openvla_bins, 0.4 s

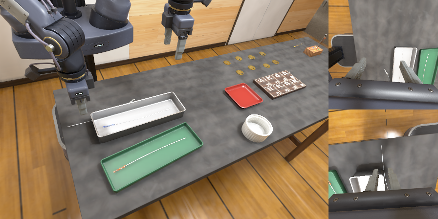R -247 -7 612, -12 67 74, -44 -70 56, 22. L 28 -202 672, -12 66 74, 38 72 -58, 80. Camera 551, 12 -66 -74

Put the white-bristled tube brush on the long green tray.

125 142 142 130 129 128 50 128 128 128 128 128 128 185
